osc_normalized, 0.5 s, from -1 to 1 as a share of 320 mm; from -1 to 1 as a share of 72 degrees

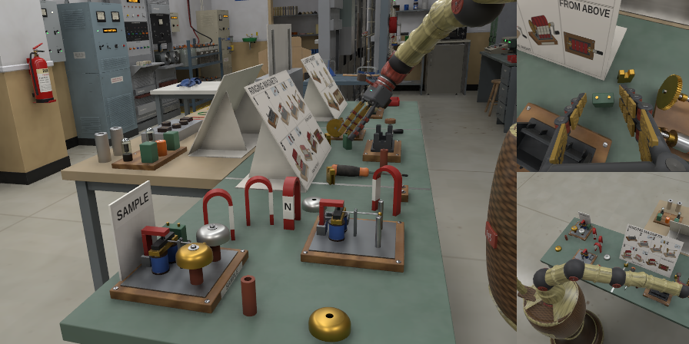R 460 -696 54, 58 20 -79, 32 -95 -1, 62. Base. Camera 444 798 400, 21 -93 -31, -98 -20 -5

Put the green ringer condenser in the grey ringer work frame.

[-0.002, 0.002, -0.023, 0.000, 0.000, 0.000, 0.06, 0.000, 0.000, 0.000]
